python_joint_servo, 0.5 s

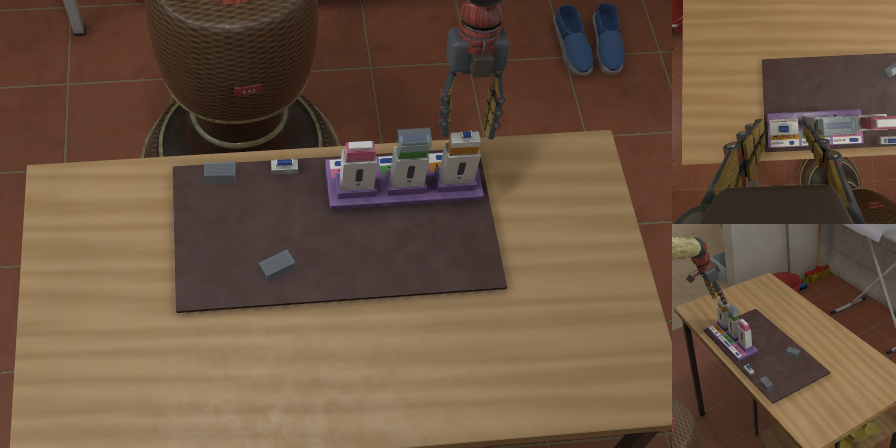R joints -35 5 36 75 -14 53 49, 596 324 1018, 28 -4 -96, -12 -99 1, 63. Torso joints 132. Camera 1551 -171 2442, -49 14 -86, 21 98 4
arm.servo_j([-0.604, 0.082, 0.622, 1.316, -0.251, 0.917, 0.860])
arm.gripper.move(0.063)
torso.move(0.132)

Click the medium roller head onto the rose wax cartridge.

arm.servo_j([-0.523, -0.092, 0.633, 1.465, -0.227, 0.915, 0.764])
arm.gripper.move(0.073)
